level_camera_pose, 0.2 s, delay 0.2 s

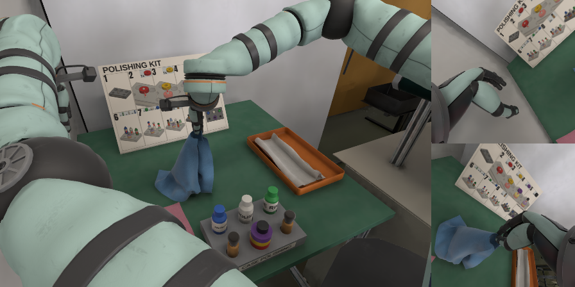R -46 337 530, -1 100 0, -13 0 99, 0, tips 15 37 102, 18 49 105, 3 43 105. L -323 270 468, -5 100 -3, 47 0 -88, 50, tips 13 -8 104, 18 -71 106, 3 -70 105. Base. Camera 532, 0 58 82, 100 0 0
R489584383499600500487500599000t500500500i500500500m500500500 L419568367495600497547500412050t500500500i500500500m500500500 B500500500

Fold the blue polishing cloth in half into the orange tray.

R495590386500600500485500599000t500512495i498488496m501496498 L419568367495600497547500412051t500500501
